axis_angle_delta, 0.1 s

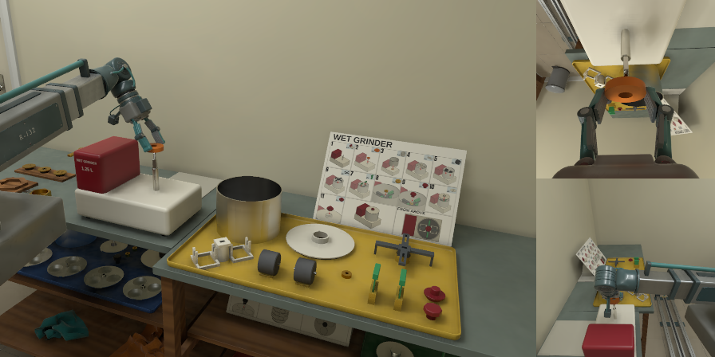R 234 557 248, 51 -11 -85, 21 98 0, 55. Base. Camera 722 -640 654, -11 92 -37, 99 14 5

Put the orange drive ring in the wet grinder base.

position: 0.1 0.2 -1.3; rotation: 0.43 -0.90 0.00 0.5; gripper: 4.5
